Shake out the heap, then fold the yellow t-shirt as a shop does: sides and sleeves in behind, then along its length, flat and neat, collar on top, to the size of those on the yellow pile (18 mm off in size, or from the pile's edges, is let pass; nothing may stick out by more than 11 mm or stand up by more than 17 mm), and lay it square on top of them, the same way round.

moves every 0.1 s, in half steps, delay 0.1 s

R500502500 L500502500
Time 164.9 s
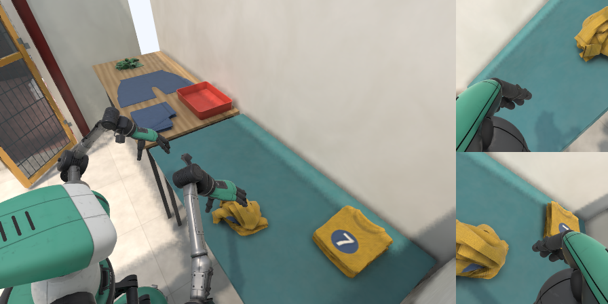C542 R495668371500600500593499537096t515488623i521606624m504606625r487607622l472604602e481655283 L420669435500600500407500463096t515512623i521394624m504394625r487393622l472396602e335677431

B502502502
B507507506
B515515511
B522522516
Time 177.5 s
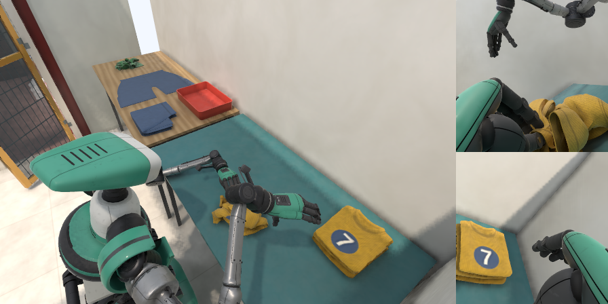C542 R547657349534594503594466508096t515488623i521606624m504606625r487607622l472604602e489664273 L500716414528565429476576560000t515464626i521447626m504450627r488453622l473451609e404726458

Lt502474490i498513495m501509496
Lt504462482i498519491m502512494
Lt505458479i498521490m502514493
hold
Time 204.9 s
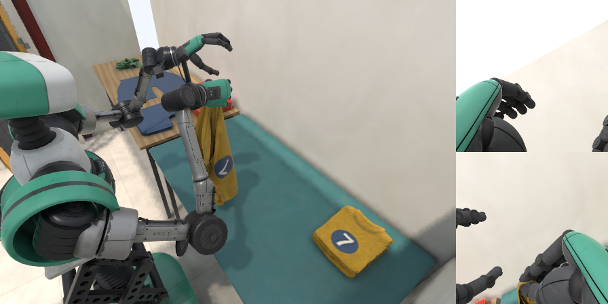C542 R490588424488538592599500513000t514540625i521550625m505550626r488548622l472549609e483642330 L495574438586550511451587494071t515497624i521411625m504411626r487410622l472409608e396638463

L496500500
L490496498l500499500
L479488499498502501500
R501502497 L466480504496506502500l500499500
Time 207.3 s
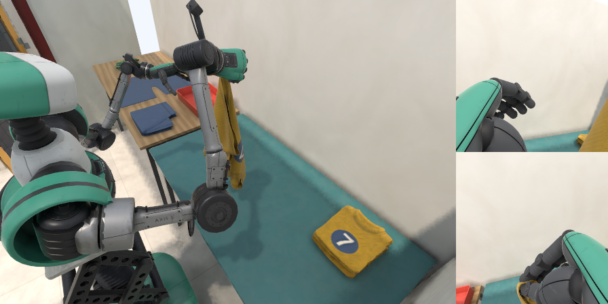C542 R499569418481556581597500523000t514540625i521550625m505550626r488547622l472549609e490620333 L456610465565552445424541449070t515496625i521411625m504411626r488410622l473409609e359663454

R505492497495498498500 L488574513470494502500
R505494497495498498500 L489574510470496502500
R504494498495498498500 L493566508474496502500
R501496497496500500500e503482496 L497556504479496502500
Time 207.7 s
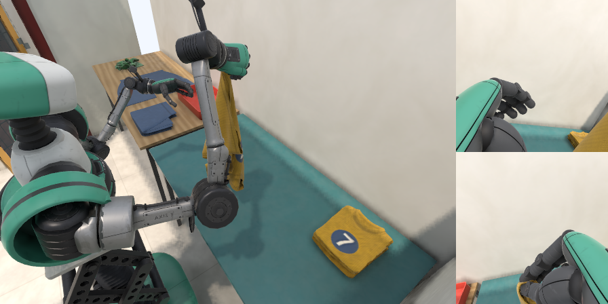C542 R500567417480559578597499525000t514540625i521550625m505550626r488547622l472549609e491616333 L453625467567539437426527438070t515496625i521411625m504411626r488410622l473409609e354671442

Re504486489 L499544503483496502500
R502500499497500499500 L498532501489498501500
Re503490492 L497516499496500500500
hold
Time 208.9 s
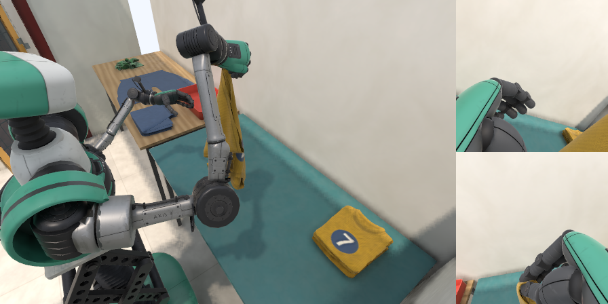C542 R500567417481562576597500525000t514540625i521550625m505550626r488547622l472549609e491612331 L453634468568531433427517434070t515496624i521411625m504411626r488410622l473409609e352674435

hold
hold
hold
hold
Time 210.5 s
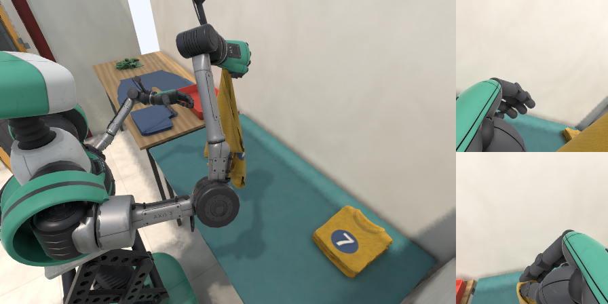C542 R500567417481562576597500525000t514540625i521550625m505550626r488547622l472549609e491612331 L453634468568531433427517434070t515496624i521411625m504411626r488410622l473409609e352674435

hold
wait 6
Le467486523
L500500500e436468543
Le428456549
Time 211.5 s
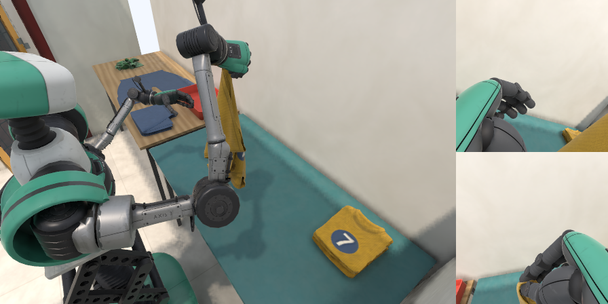C542 R500567417481562576597500525000t514540625i521550625m505550626r488547622l472549609e491613331 L453634468568531434427518434070t515496625i521411625m504411626r488410622l473409609e349673437

L499500498e434448546
L501502497e438444546
Le444438546
Le452436542
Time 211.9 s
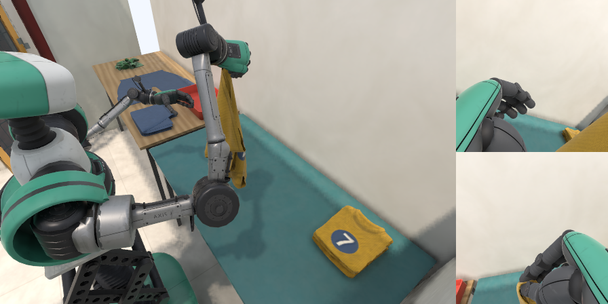C542 R500567417481562576597500525000t514540625i521550625m505550626r488547622l472549609e491613331 L453634468568531434427517433070t515496625i521411625m504411626r488410622l473409609e335662447

Le457432539
L501502497e464430536
Le472432534
Lt500502500i500498500m500497500r500498500l500498499e478436529
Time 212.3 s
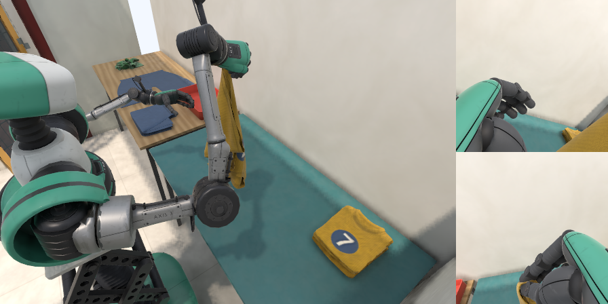C542 R500567417480562576597500525000t514540625i521550625m505550626r488547622l472549609e491613331 L453634468568531434428517433070t515496625i521411625m504411626r488410622l473409609e325648456

R500504500500502500500 L501504497
R500504500502504499500 L503504496t500502500i500498500r500498500
R501506502502508499500 L502508495499496498500
R501506502501512502500 L502506495497494499500
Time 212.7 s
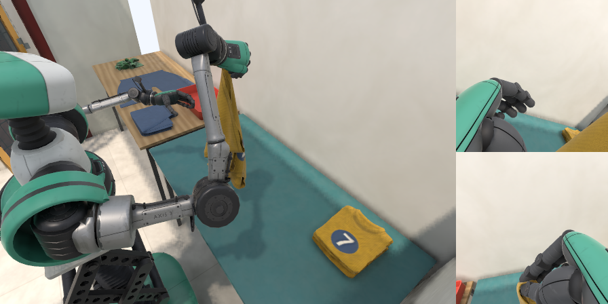C542 R500567417482562577597499524000t514540625i521550625m505550626r488547622l472549609e491613331 L453635468568531434428517433074t515497625i521409625m504408626r488408622l473410609e323640459

R499508503500516500500e503490492 L503510492497494499500
R500510504502518499500e505484484 L506512490497492499500
R503510505504520498500e506478477 L507514487497490499500
R503514505502524499500e504474482 L506514486497490499500
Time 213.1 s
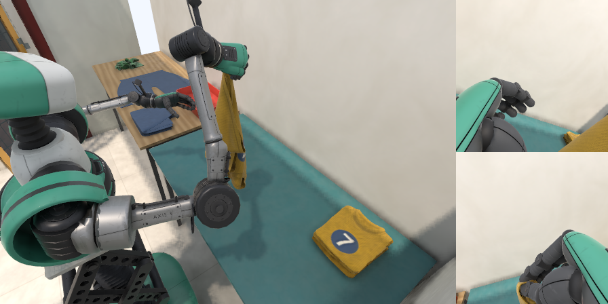C542 R501568418490561579599499513000t514540625i521550625m505550626r488547622l472549609e492611329 L454636466572529437432516429074t515498625i521409625m504408626r488408622l473410609e321638459

R503512505502526499500e503470487 L507516487498488501500e494458514
R504516507502526499500e502472490 L505518484497490499500e497468513
R502514508502524499500e501468493 L503514483498492496500e496522488
R502512508502524499500e499466498 L504514485496490497500e504586458
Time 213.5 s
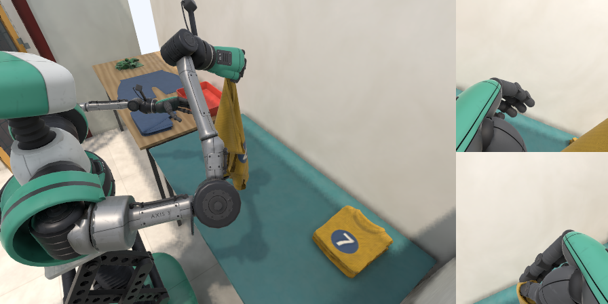C542 R503571420508559580600498492000t514540625i521550625m505550626r488547622l472549609e493604325 L456640463578528443438515423074t515498625i521409625m504408626r488408622l473410609e319633461

R501512506502526499500e496466502 L506514486497488499500e513604445
R501512506502526499500e496466504 L509514487497488499500e520592445
R502514508502526499500e495464507 L507514487497488499500e521576447
R504514509502526499500e492464511 L507516487497488499500e521566447
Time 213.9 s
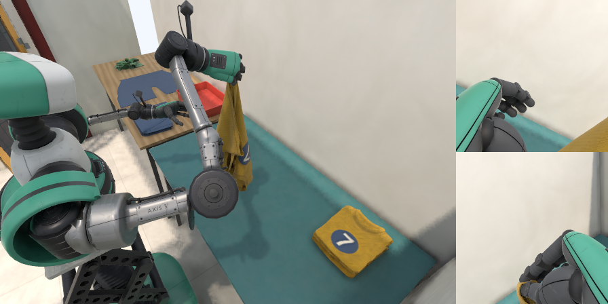C542 R503573421521558579597498475000t514540625i521550625m505550626r488547622l472549609e492599326 L457642460582525449444514418074t515498625i521409625m504408626r488408622l473410609e322649452

R504514507501524497500e491466513 L506516486497488499500
R502514508501524497500e489464514 L506516486497488499500
R502514508502526499500e487466520 L506516486497488499500
R502512508502526499500e485464523 L506516486497490499500
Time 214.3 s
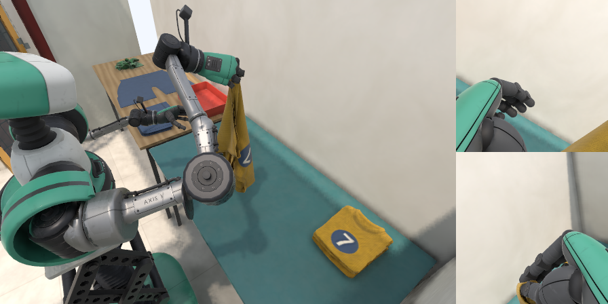C542 R505576423538556573589497455000t514540625i521549625m505550626r488547622l472549609e490590330 L459645457587523457453513413074t515498625i521409625m504408626r488408622l473410609e327665437

R503514510502526499500e484464521 L507516487497490499500
R503514510502526499500e481466525 L507518487497488499500
R503514510502526499500e479468526 L506516486497488499500
R504514507502524499500e478470529 L506516486497488499500
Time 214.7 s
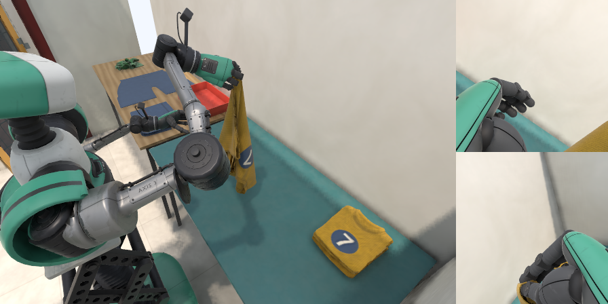C542 R506579425552555565579497439000t514540625i521549625m505550626r488547622l472549609e486583335 L461648455591522464461511409074t515498625i521409625m504408626r488408622l473410609e332672425

R504512507504524498500e477470529 L508516485497488499500
R503512510504524498500e474472533 L508516485497490499500
R503514510502526499500e470472535 L506516486497490499500e518514451
R503514510502526499500e466468535 L506516486497488499500e517510454
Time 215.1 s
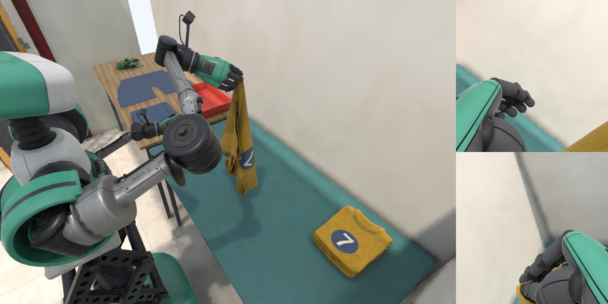C542 R508581426563553557568498427000t514541625i521549625m505550626r488547622l472549609e482578340 L463650452593521470468509406074t515498625i521409625m504408626r488408622l473410609e335676416

R503514510502524499500e462466532 L508516485497488499500e517508454
R503514510502524499500e460470536 L508516485496490497500e517506454
R503514510502526499500e459474538 L506516486496490497500e517504454
R504514509502526499500e457480539 L506516486497488499500e517504454
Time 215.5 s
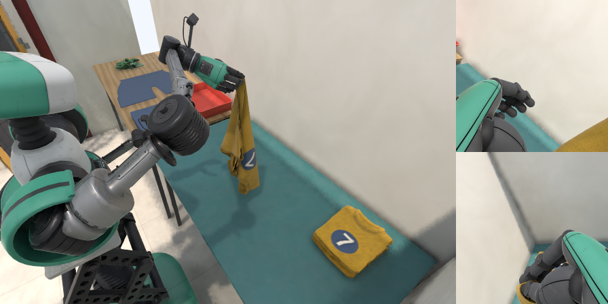C542 R509584428573552545553499415000t514541625i521549625m505550626r488547622l472549609e475572347 L465653449596519478476508403074t515498625i521409625m504408626r488408622l473410609e339678405

R504512509502522499500e461488538 L507514487498490501500e517502458
R502510508502520499500e465494533 L507512487497492499500e513500464
R503508505502516499500e470496529 L506510490497492499500e509498473
R503508505502514499500e474500524 L504510491499494498500e507498479
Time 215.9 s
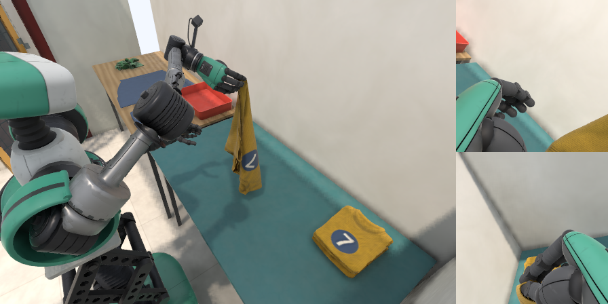C542 R510586429580550532537500407000t514541625i521549625m505550626r488547622l472549609e466569356 L466655447597518485483506402074t515498625i521409625m504408626r488408622l473410609e342678396

R502506504502510499500e480502519 L501508493500496500500e504500487
R499506503500506500500 L502506495e502500495
R499504503500504500500 L501504497500498500500e502500499
Le501500502
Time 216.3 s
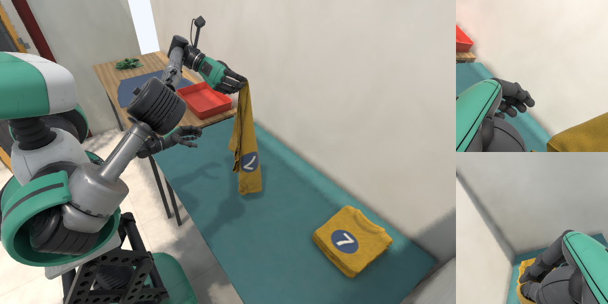C542 R511587430583550526530500404000t514541625i521549625m505550626r488547622l472549609e462570360 L467657446598518488487505401074t515498625i521409625m504408626r488408622l473410609e343678392

hold
R499500498
hold
hold
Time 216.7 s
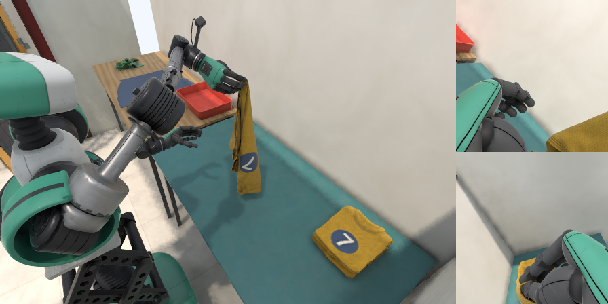C542 R511587430583550525529500404000t514541625i521549625m505550626r488547622l472549609e462570360 L467657445598518488487505401074t515498625i521409625m504408626r488408622l473410609e343678392

hold
hold
hold
hold
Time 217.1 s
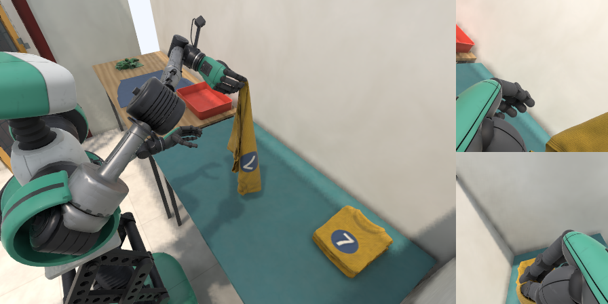C542 R511587430583550525529500404000t514541625i521549625m505550626r488547622l472549609e462570360 L467657446598518488487505401074t515498625i521409625m504408626r488408622l473410609e343678392

hold
hold
hold
hold
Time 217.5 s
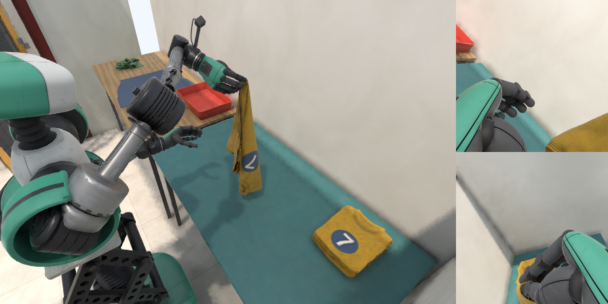C542 R511587430583550525529500404000t514541625i521549625m505550626r488547622l472549609e462570360 L467657445598518488487505401074t515498625i521409625m504408626r488408622l473410609e343678392

hold
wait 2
R499502498497498504500
R500502496496496506500
R499502494494496510500
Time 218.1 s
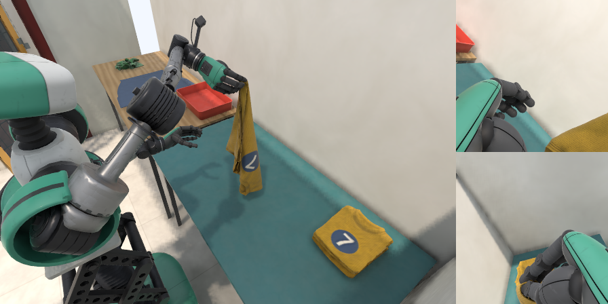C542 R510587430582552525530500405000t514541625i521549625m505550626r488547622l472549609e462570360 L467657446598518488487505401074t515498625i521409625m504408626r488408622l473410609e343678392

R498502492490494512500
R500502491487492515500
R499502489485490519500
R501502488484490521500
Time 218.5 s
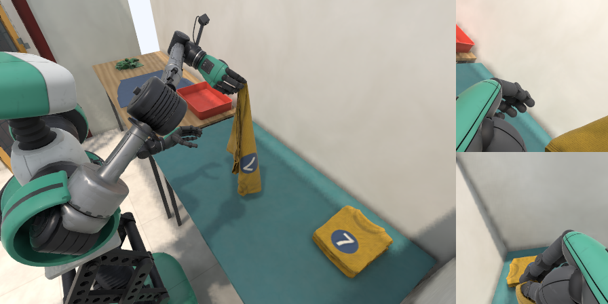C542 R510588428575562525535495406000t514541624i521549625m505550626r488547622l472549609e463569358 L467657446598518488487505401074t515498625i521409625m504408626r488408622l473410609e343678392

R501502488486490521500
R499504489486490521500
R499502489485488519500
R499502489483488520500e498488492
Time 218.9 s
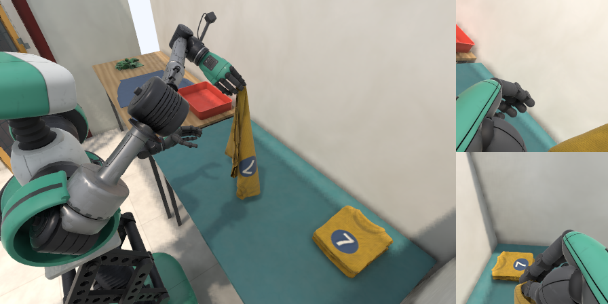C542 R510589426561576522545490411000t514541624i521549625m505551626r488547622l472549609e465567355 L467657446598518488487505401074t515498625i521409625m504408626r488408622l473410609e343678392

R499502489483490520500e495488494
R499502489486490521500e496490496 L500502500
R499504489486490521500e496494497
R501504488483490520500e496496500
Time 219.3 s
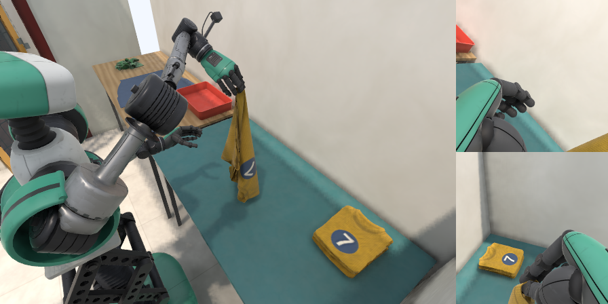C542 R509589424548586518552488416000t514542624i521549625m505551626r488547622l472549609e464566354 L467657446598518488487505401074t515498625i521409625m504408626r488408622l473410609e343677392

R502502490483490520500e491494500
R500502491486490521500e492494502
R497504490486490521500e493496504
R499504489483488520500e491496504
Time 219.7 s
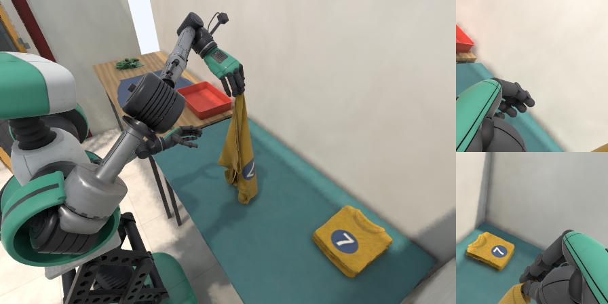C542 R509590421534594510560487421000t514542624i521549625m505551626r488547622l472549609e463565354 L467657446598518488487505401074t515498625i521409625m504408626r488408622l473410609e343678393

R500504491483488520500e489498505
R500504491485490519500e488498508
R500504491485490519500e487498511
R500504491486490521500e485500514
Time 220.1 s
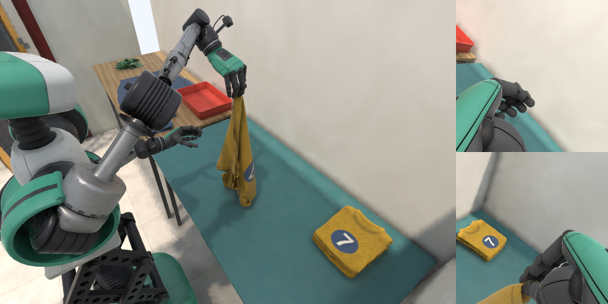C542 R508591419517599500570488429000t514542624i521549625m505551626r488547622l472549609e461564356 L467657446598518488487505401074t515498625i521409625m504408626r488408622l473410609e343677392

R500504491486490521500e483502515
R500506491487490518500e485502514
R500504491488492513500e487500513
R499504494491494509500e490502512
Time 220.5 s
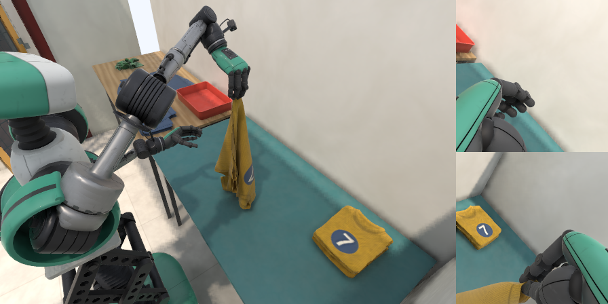C542 R508591417505600492575490435000t514542624i521549625m505551626r488547622l472549609e459565358 L467657446598518488487505401074t515498625i521409625m504408626r488408622l473410609e343677392

R498502496495496507500
hold
hold
hold
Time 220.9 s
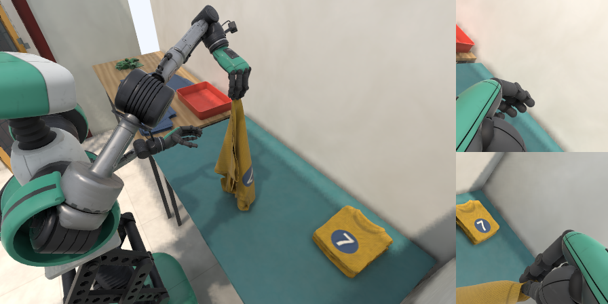C542 R507591416501599488577491437000t514542624i521549625m505551626r488547622l472549609e457565360 L467657446598518488487505401074t515498625i521409625m504408626r488408622l473410609e343678392

R500502500498500501500
hold
R500502500500500500500
hold
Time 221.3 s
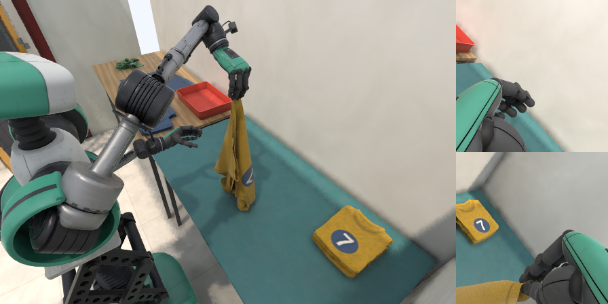C542 R507592416501599488577491437000t514542624i521549625m505551626r488547622l472549609e457566361 L467657446598518488487505401074t515498625i521409625m504408626r488408622l473410609e343678392

hold
R499502498
hold
hold
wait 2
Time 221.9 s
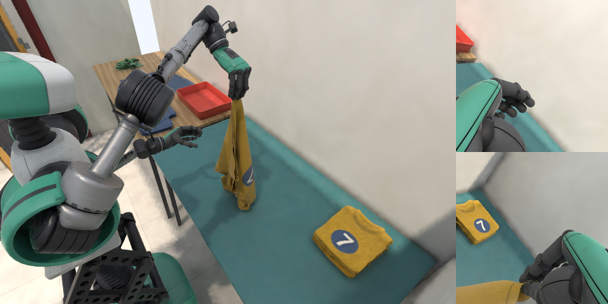C542 R507591416501599488577491437000t514542624i521549625m505551626r488547622l472549609e457566360 L467657446598518488487505401074t515498625i521409625m504408626r488408622l473410609e343678393

hold
hold
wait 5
Le488502530
Le478502560
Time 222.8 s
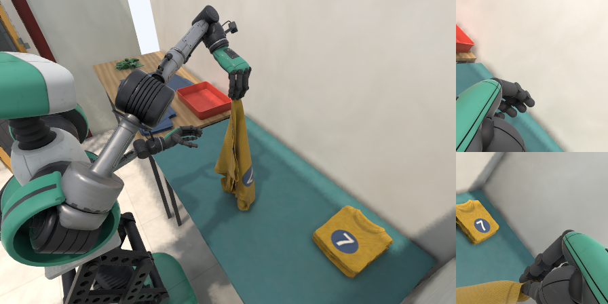C542 R507591416501599488577491437000t514542624i521549625m505551626r488547622l472549609e457566360 L467657446598518489487505401074t515498625i521409625m504408626r488408622l473410609e343678393

L500502500e474500573
Le476496577
L502500499e480490581
Le482486585
